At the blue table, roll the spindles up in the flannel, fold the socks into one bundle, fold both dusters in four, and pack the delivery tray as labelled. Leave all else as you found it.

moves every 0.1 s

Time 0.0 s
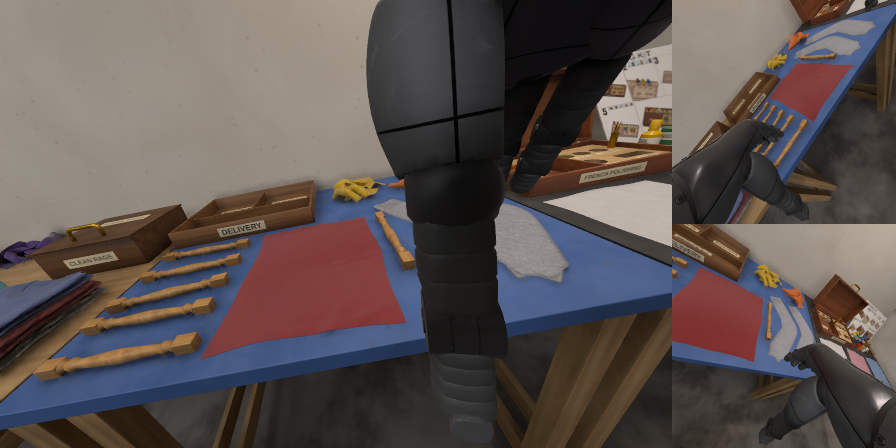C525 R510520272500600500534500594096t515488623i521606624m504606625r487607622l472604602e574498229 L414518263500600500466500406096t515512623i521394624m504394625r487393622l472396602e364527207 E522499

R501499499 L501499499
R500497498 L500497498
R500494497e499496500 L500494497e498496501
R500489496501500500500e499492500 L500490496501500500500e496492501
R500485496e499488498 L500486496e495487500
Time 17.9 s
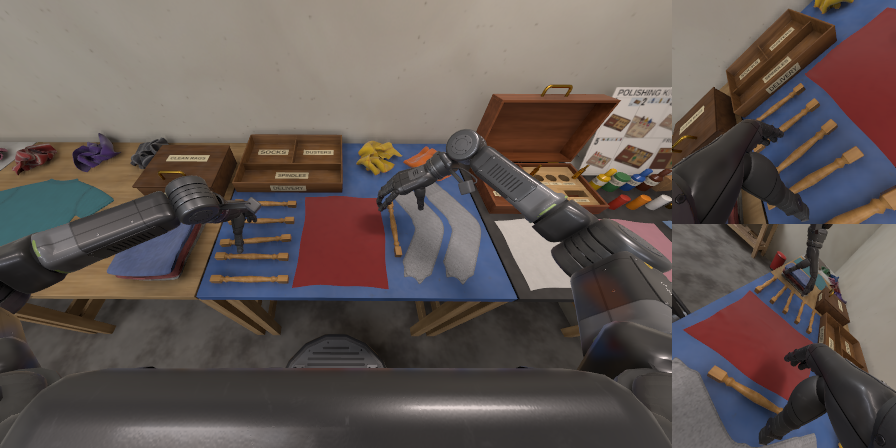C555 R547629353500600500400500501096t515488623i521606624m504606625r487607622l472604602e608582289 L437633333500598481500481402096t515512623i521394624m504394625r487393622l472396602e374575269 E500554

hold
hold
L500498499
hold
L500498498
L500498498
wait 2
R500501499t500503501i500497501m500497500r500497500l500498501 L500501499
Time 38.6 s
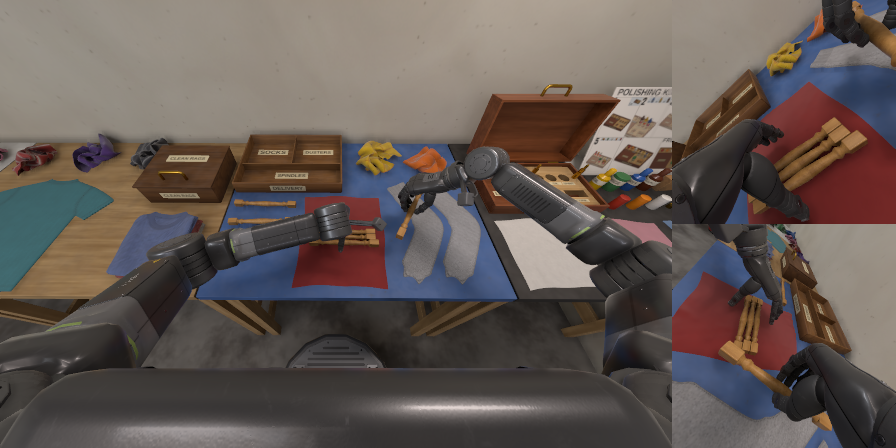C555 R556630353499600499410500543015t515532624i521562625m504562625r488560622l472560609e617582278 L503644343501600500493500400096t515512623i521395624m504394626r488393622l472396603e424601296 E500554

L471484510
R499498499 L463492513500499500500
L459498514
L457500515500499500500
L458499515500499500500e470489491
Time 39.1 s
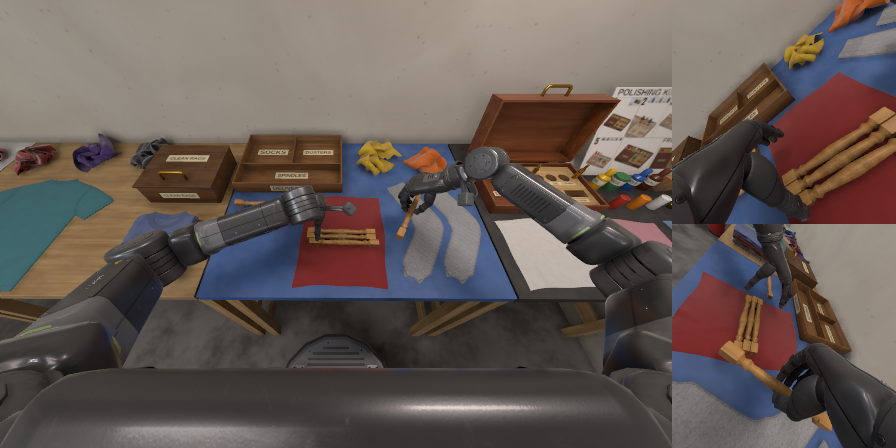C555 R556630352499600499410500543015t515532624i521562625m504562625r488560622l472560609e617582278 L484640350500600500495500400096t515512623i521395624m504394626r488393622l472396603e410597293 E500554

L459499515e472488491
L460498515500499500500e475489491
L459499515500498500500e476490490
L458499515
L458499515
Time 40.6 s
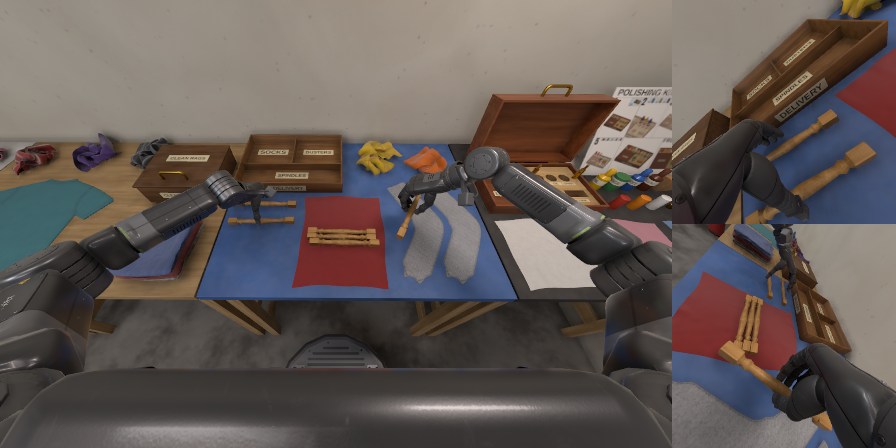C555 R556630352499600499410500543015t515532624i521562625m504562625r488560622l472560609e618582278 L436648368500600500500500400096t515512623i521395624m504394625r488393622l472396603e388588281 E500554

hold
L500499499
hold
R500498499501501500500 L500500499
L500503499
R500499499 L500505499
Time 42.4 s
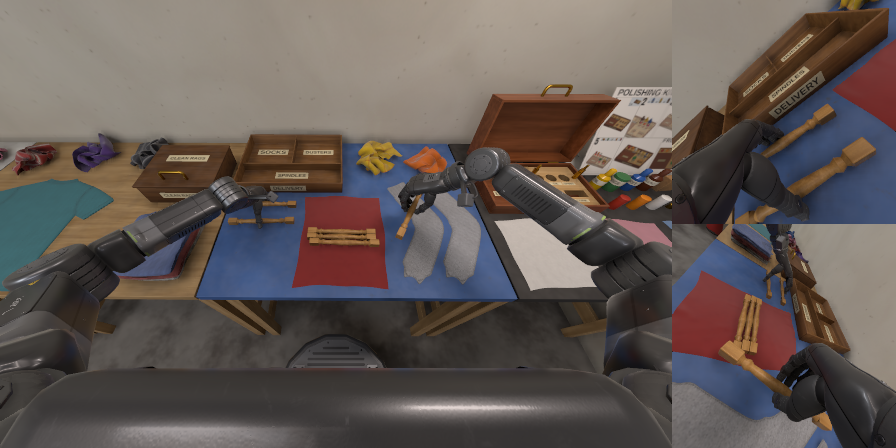C555 R556630352499600500410499544015t515532624i521562625m504562625r488560622l472560609e618582278 L437653368500600500500500400096t515512623i521395624m504394625r488393622l472396603e390590281 E500554

hold
hold
Lt500490501i500505501m500505500r500506500l500504502
Lt500484501i500511501m500511500r500511500l500509504
Lt500485501i500512501m500511500r500511500l500510505
Lt500502500i500512500m500511500r500511500l500510504
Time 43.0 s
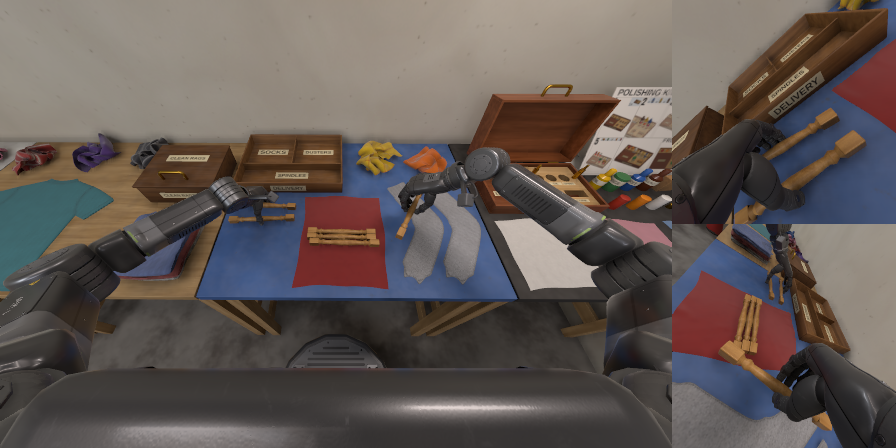C555 R556630352499600500410499544015t515532624i521562625m504562625r488560622l472560609e618582278 L437653368500600500500500400077t515497624i521406626m504404625r488404622l473407608e390590281 E500554

Li500511500m500512500r500511500l500512502
Li500511500m500512500r500511500l500512501
Lt500502500i500511500m500512500r500511500l500510500
Li500511500m500512500r500511500l500509499
Li500512500m500512500r500512500l500510500
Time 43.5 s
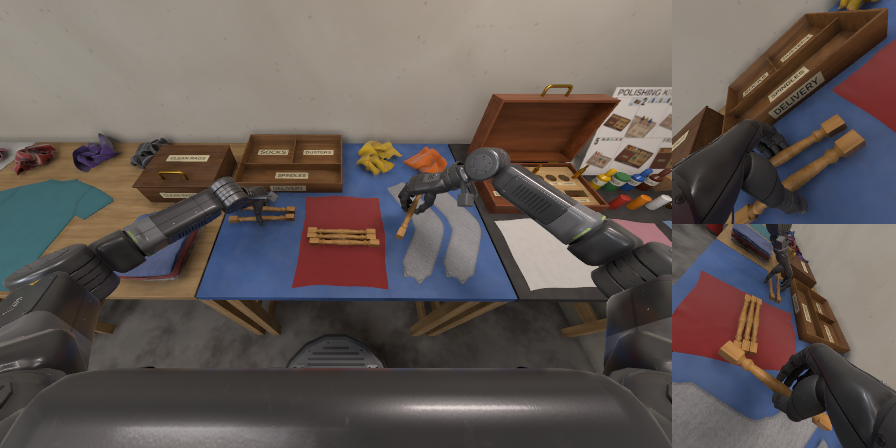C555 R556630352499600500410499544015t515532624i521562625m504562625r488560622l472560609e618582278 L437653368500600500500500400068t515505624i521423626m504423626r488421622l473425609e390590281 E500554

Lt500499500m500509500l500502500
Lt500492501i500501500m500500499r500506500l500501500
Lt500498500i500503500m500502500l500502500
Lt500494500i500504500m500504500r500504500
Lt500491499m500505500
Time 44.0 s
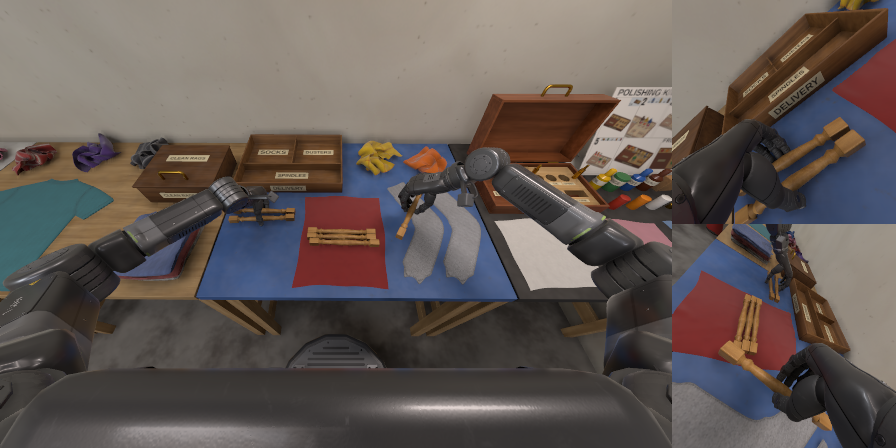C555 R556630352499600500410499544015t515532624i521562625m504562625r488560622l472560609e618582278 L437653368500600500500500400054t515500625i521431626m504430626r488430622l472430609e390590281 E500554

Lt500490500m500504500
Lt500489500
Lt500487500
Lt500486500
Lt500486500
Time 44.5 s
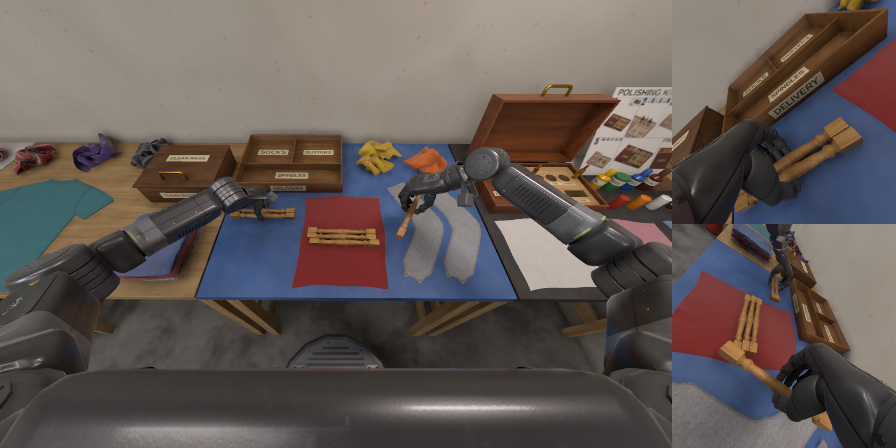C555 R556630352499600500410499544015t515532624i521562625m504562625r488560622l472560609e618582278 L437653368500600500500500400037t515484625i521432626m504432626r488432622l472430609e390590281 E500554

Lt500495499i500505499m500503499r500506500l500506500
Lt500492498i500509498m500506498r500503499l500508500
Lt500488497i499512497m500508497r500504499
Lt500485497i499509497m500505498r500503499
Lt500483497i499509498m500505499r500501500l500502500
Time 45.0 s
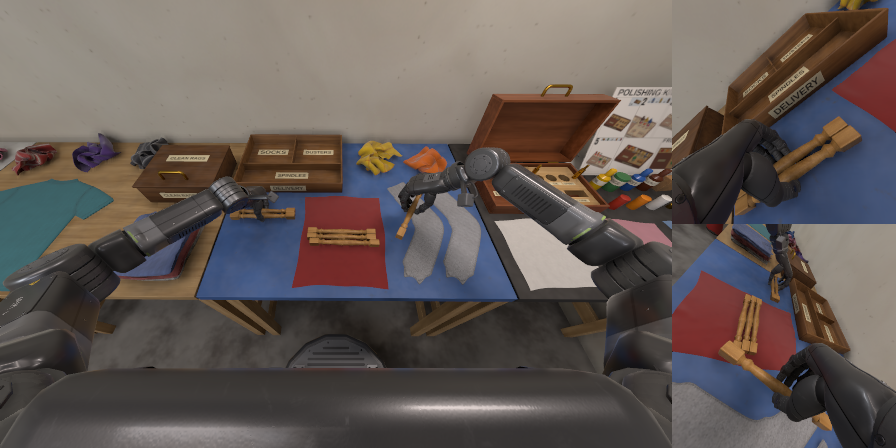C555 R556630352499600500410499544015t515532624i521562625m504562625r488560622l472560609e618582278 L437653368500600500500500400035t516484624i521435625m504434625r487434622l472438609e390590281 E500554

Li500509498r500501500
hold
Lr500502499
hold
hold
hold
Lr500501500
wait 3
Lm501506498r501502499
hold
hold
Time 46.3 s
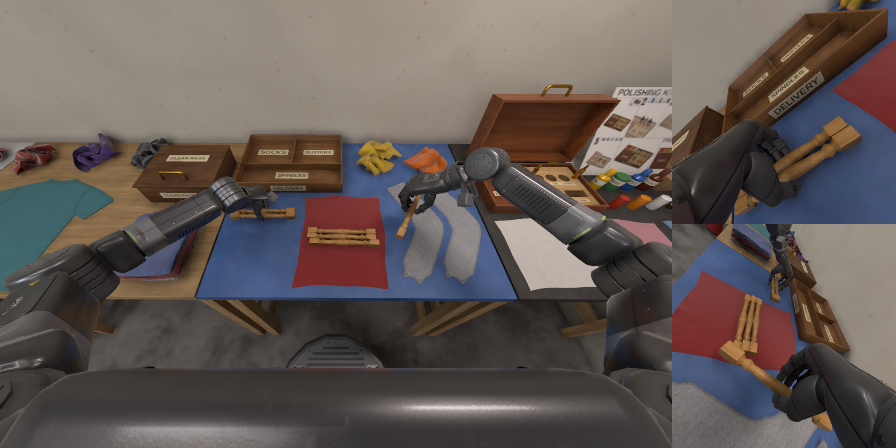C555 R556630352499600500410499544015t515532624i521562625m504562625r488560622l472560609e618582278 L437653368500600500500500400035t516484624i521435626m504434625r488434621l472439609e390590281 E500554

Lt499484497r500501500
hold
hold
hold
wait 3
L500494499t500484497
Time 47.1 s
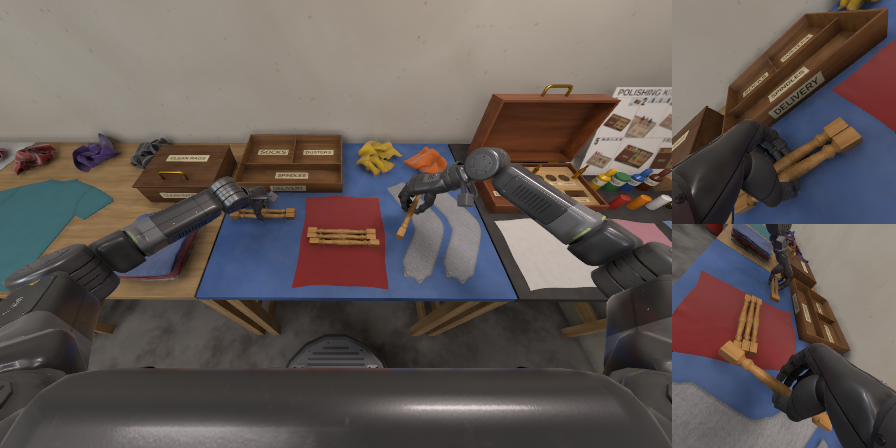C555 R556630352499600500410499544015t515532624i521562625m504562625r488560622l472560609e618582278 L437653368500600500500500400035t515484624i521435626m504434626r488434622l472439609e390590281 E500554

L501488499
L501481500
L502477499500501500500t501484498
L508475497
L515477494
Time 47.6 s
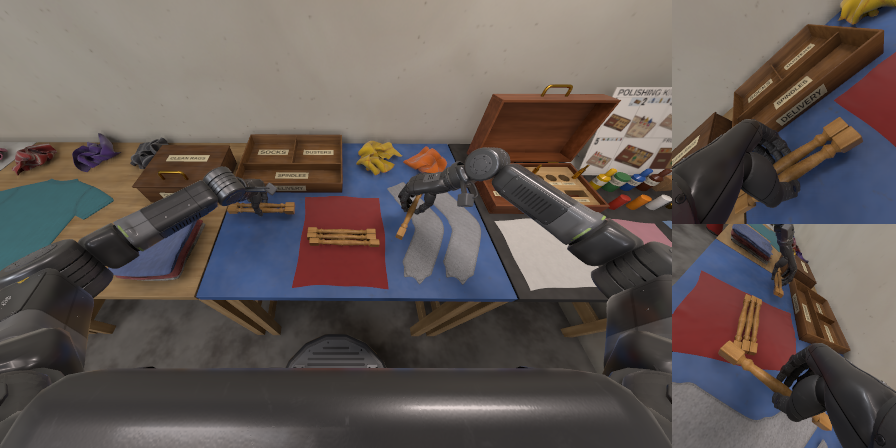C555 R556630352499600500410499544015t515532624i521562625m504562625r488560622l472560609e618582278 L438645368500600500499500400035t515484624i521435626m504434625r488434622l472439609e388587282 E500554

L525483490e505497508
L533492487
L537497486
L538498486
L536498486
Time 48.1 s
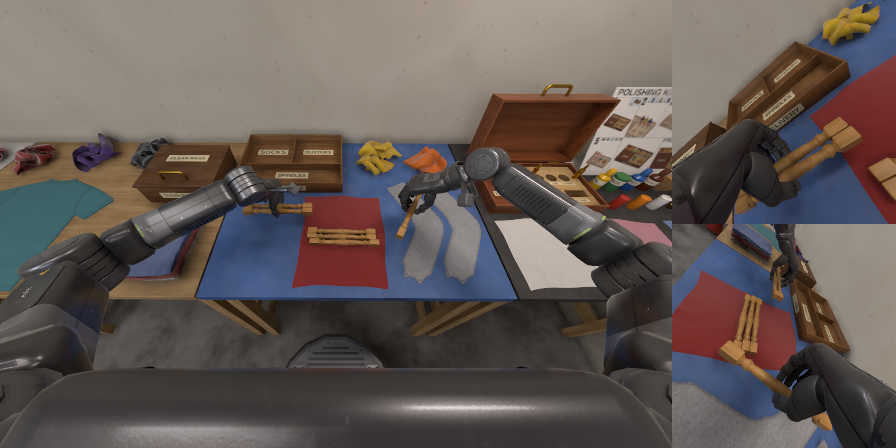C555 R556630352499600500410500544015t515532624i521562625m504562625r488560622l472560609e618582278 L455639362500600500499500400035t515484624i521435626m504434625r488434622l472439609e394589286 E500554

L536498485
L536498485
L537498485e521506512
L537498486
L537498486
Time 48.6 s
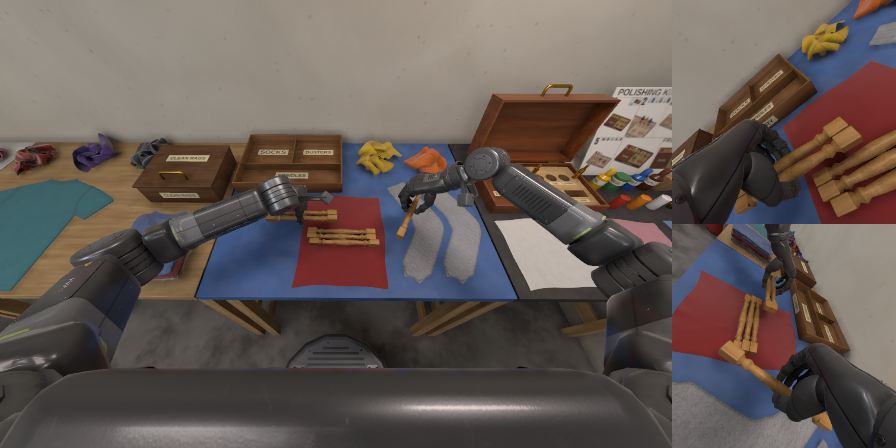C555 R556630352499600500410499544015t515532624i521562625m504562625r488560622l472560609e618582278 L475639355500600500499500400035t515484624i521435626m504434625r488434622l472439609e404593292 E500554

L537499485
L536498486
L536498486
L535498486500501500500e527504509
L533499487e526503508
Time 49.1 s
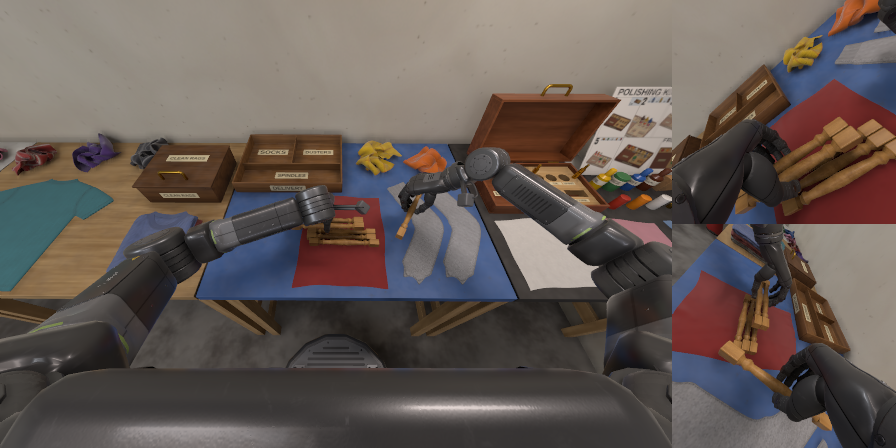C555 R556630352499600500410499544015t515532624i521562625m504562625r488560622l472560609e618582278 L493639348500600500499500400035t515484624i521435626m504434625r488434622l472439609e419598296 E500554

L528501489e524504505
L519509491
L510514495
L504515497
L500511498
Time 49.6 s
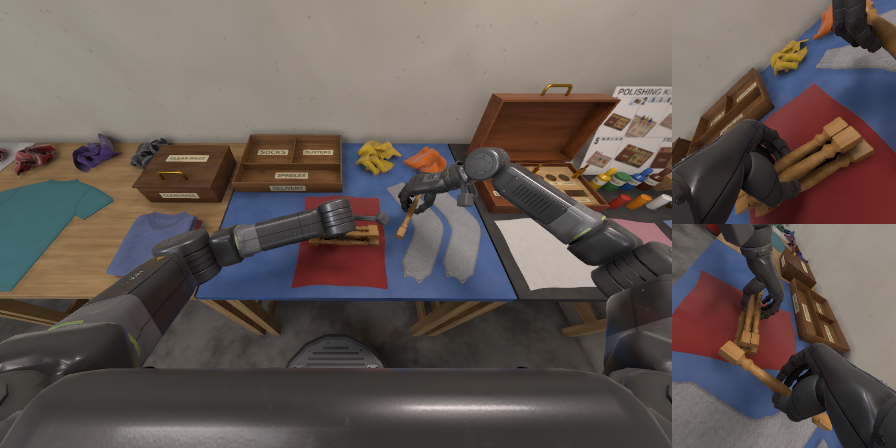C555 R556630352499600500410499544015t515532624i521562625m504562625r488560622l472560609e617582278 L504643344500600500498500400035t515484624i521435626m504434625r488434622l472439609e427601297 E500554

L499506499
hold
hold
hold
L499499499
L499500499
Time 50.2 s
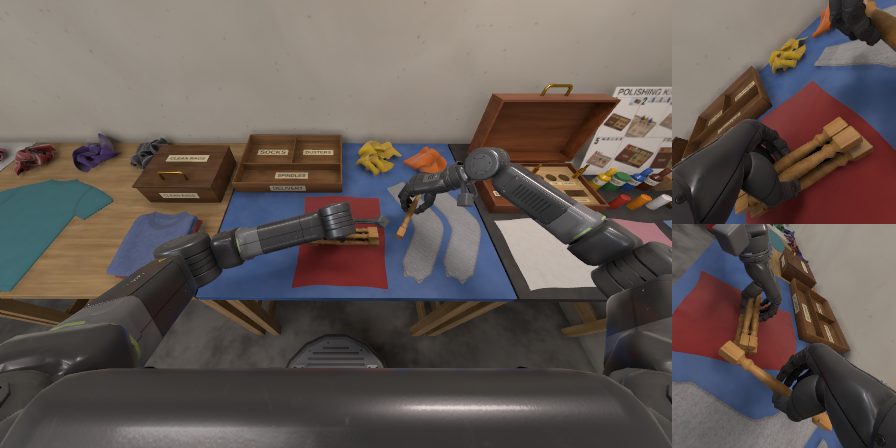C555 R556630352499600500410499544015t515532624i521562625m504562625r488560622l472560609e617582278 L504646344500600500498500400035t515484624i521435626m504434625r488434622l472439609e427602296 E500554

L499502499
L499502499
L499501500
L499501500500500499500
L499501499
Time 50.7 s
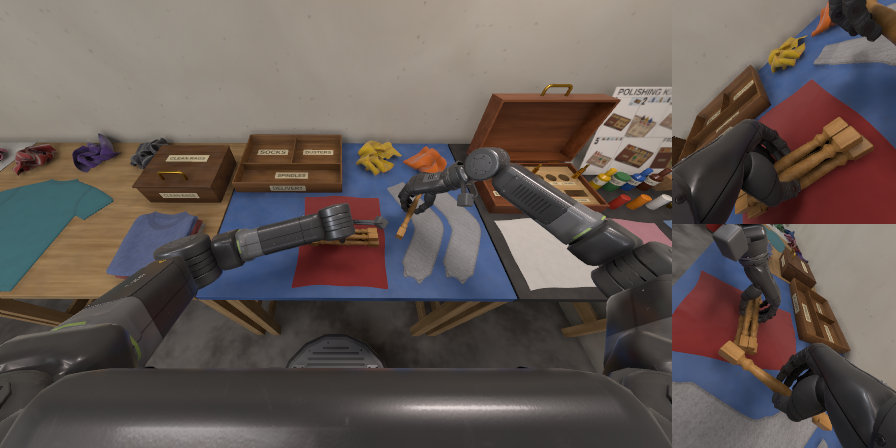C555 R556630352499600500410499544015t515532624i521562625m504562625r488560622l472560609e617582278 L504648344500600500498500400035t515484624i521435626m504434625r488434622l472439609e427602296 E500554

L499500499
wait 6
L498500499t500492499i500505499m500503499r500501500
Lt500500499i500501500m500501500r500501500
Lt500501500i500499500m500499500r500499500l500499500
L499499499t500501500i500498500m500498500r500498500l500498500
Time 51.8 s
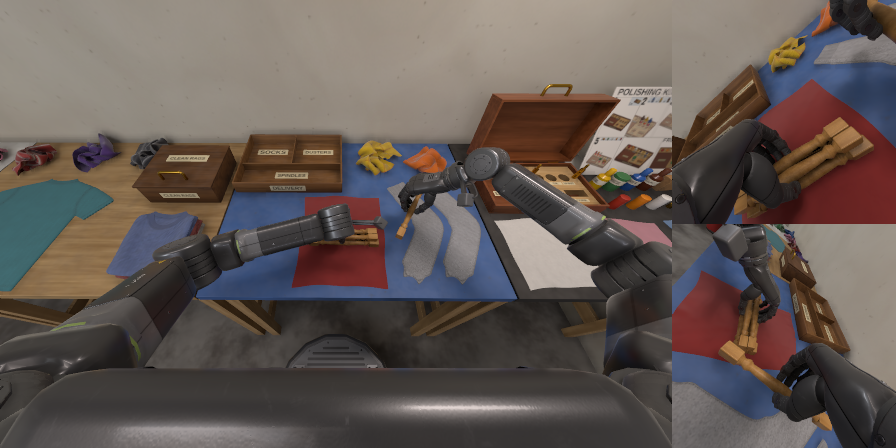C555 R556630353499600500410499544015t515532624i521562625m504562625r488560622l472560609e617582278 L504648344501600500498500400037t515486624i521435626m504434626r488434622l472439609e427603295 E500554

Lt500501500i500497500m500497500r500496500l500497500
Lt500502500i500497500m500496500r500496500l500496500
Lt500506500i500488500m500487500r500490500l500491500
Lt500510500i500483500m500482500r500488500l500481500
Lt500507500r500488500l500481500
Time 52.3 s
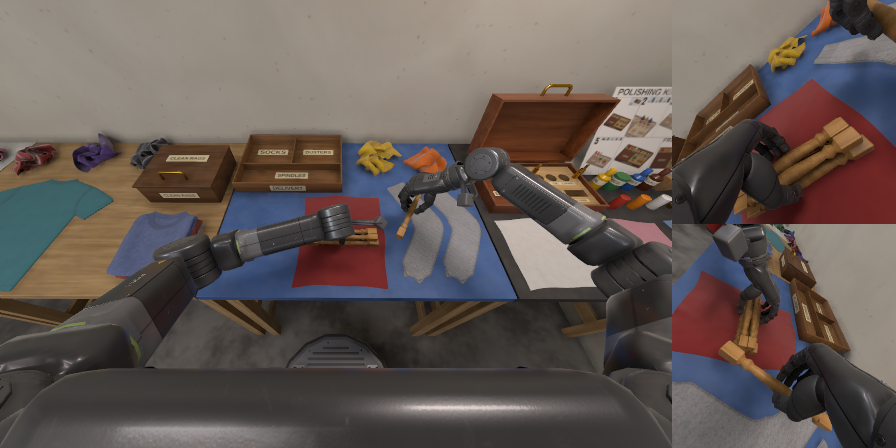C555 R556630353499600500410499544015t515532624i521562625m504562625r488560622l472560609e617582278 L504648344501600500498500400055t515492624i521423626m504422626r488423622l472428610e427603295 E500554

Lt500502500m500493500r500490500l501487500
Lt500498500r500494500
Lt500497500l500496499
Rt498512496m499497499
hold
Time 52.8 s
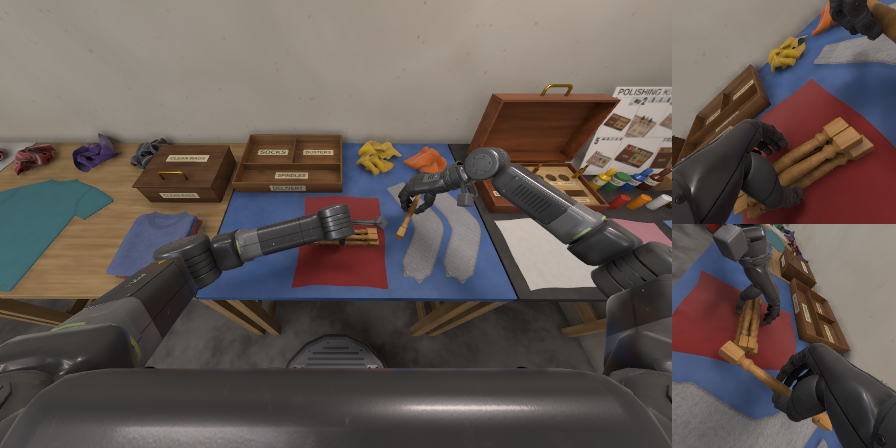C555 R556630352499600500410499544015t515532624i521562625m504562625r488560622l472560609e617582278 L504648344501600500498500400063t515493624i521415626m504415626r488414622l472413609e427603295 E500554

Ll500499500
hold
L499495499
L499488499
L497479499
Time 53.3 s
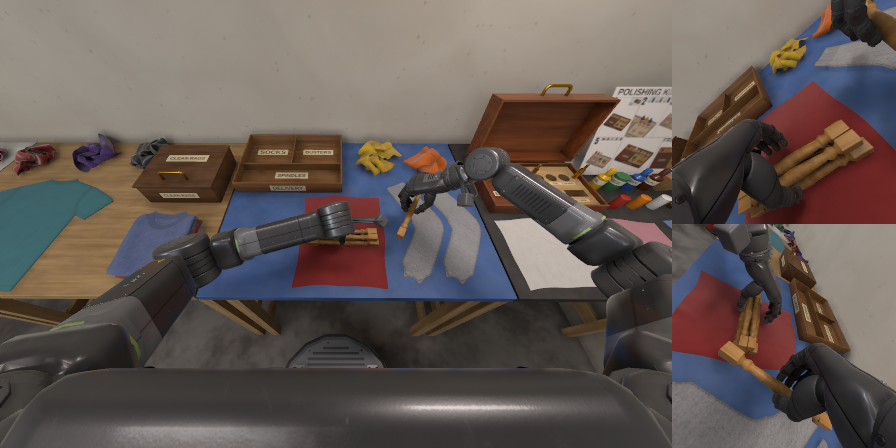C555 R556630352499600500410499544015t514532624i521562625m503562625r488560622l472560609e617582278 L504646344501600500498500400063t515492624i521415626m504415626r488414622l472412609e427602296 E500554

L495472497500500501500e497488508
R497498499500501500500 L489474489500501501500
R495499498500503500500 L479483478500503500500
R492499497500504499500 L472495470500504500500
R490498497500506499500 L469501467500504500500
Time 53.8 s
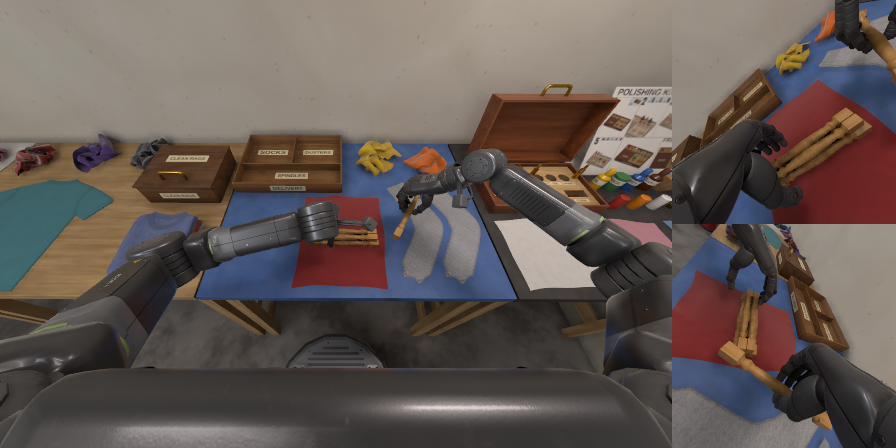C555 R554630352500600500412500548015t514532624i521562625m503562625r488560622l472560609e617582278 L495636335500600500494500400063t515492624i521415626m504415626r488414622l472412609e418599295 E500554

R488498497500508500500 L469504467499504500500
R486499496500509500500 L470506467499504500500e465499480
R485499496500510500500 L471508467500504500500e465497479
R483498497500512500500 L472510468501504500500
R481498496500513500500 L474513469501504500500
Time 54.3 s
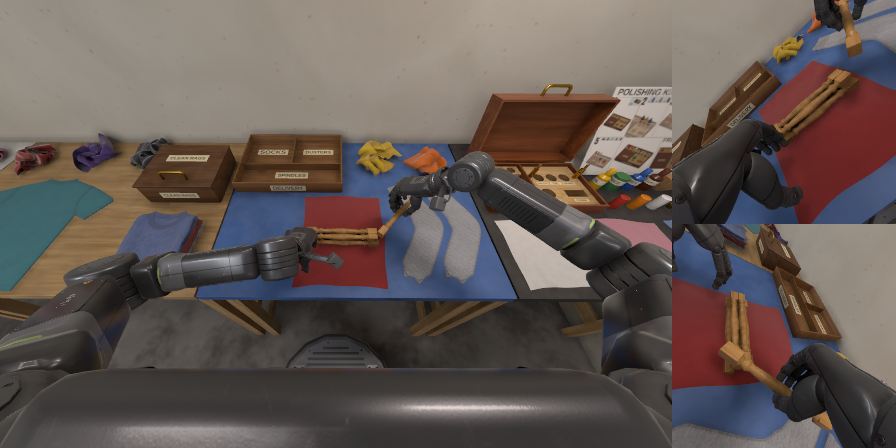C555 R546630351500600499423500564015t514532624i521562625m503562625r488560622l472560609e617583278 L480641318500600501486501401063t515492624i521415626m504415626r488414622l472412609e399599283 E500554

R480498495500513500500 L478514472501504500500
R480499495500514499500 L482513476501503500500
R480499495500514499500 L487510483502502500500
R480499496501514500500 L492507489
R481499496500514500500
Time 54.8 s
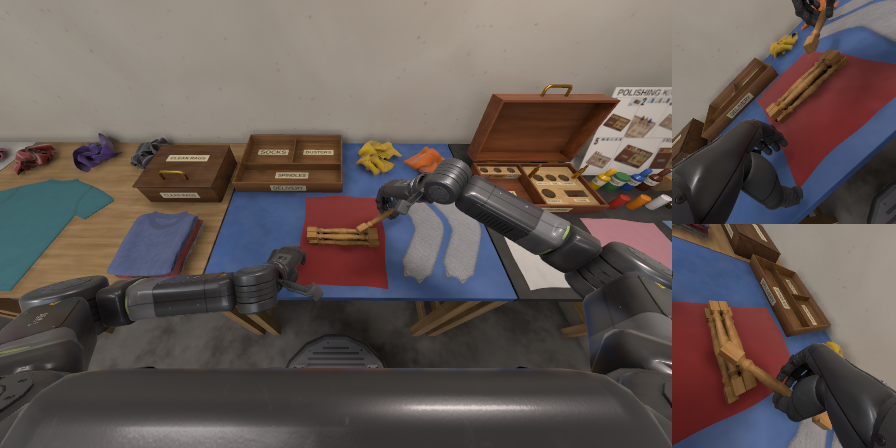C555 R536630349500600500442500581015t514532624i521562625m503562625r488560622l472560609e613587281 L473647309500600504482504402063t515492624i521415626m504415626r488414622l472412609e389599272 E500554

R482499496500514500500 L499500499
R482499496500514500500
R482499496500514500500
R482499497500514500500e483508510
R480500496500513500500
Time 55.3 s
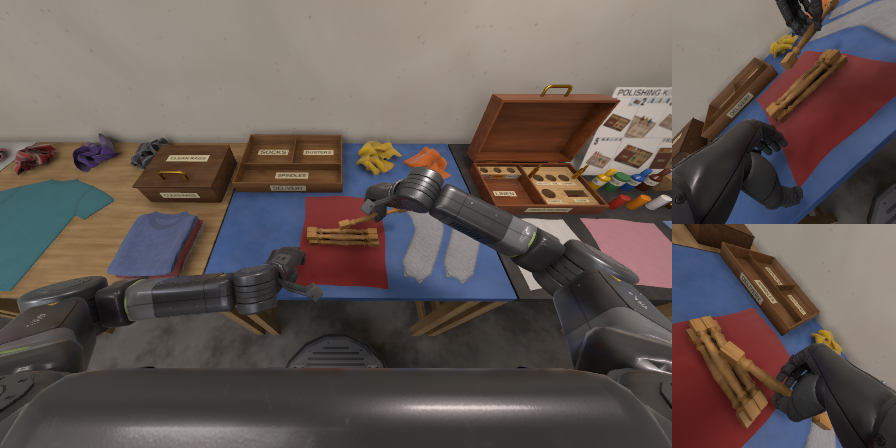C555 R526630347500600500464500593015t514532624i521562625m503562625r488560622l472560609e605593286 L473647309500600504482504402063t515492624i521415626m504415626r488414622l472412609e389599272 E500554

R474501495500513499500
R470502494500514499500
R470502494500514500500
R472503494500513500500
R473503495500513500500
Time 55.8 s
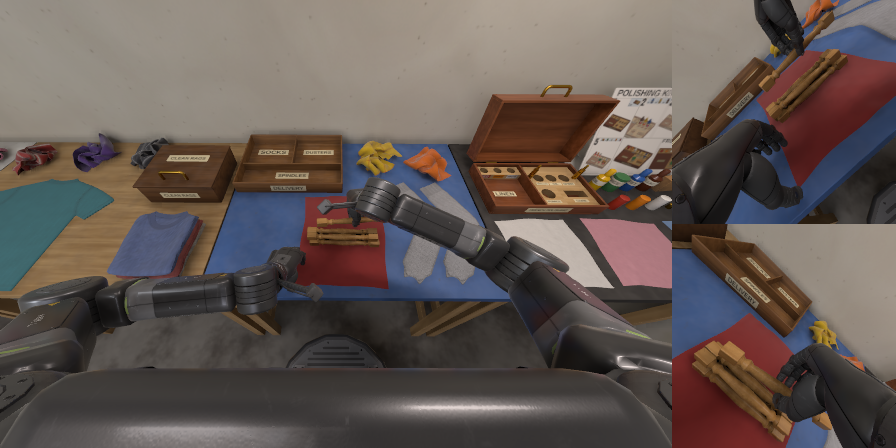C555 R511632344500600499489501599015t514532624i521562625m503562625r488560622l472560609e588600292 L473647309500600503482503402063t515492624i521415626m504415626r488414622l472412609e389599272 E500554

R478504496501511500500
R483508496501509500500
R489512498500505500500
R495514499500502500500e494504499
R499514499e500503498
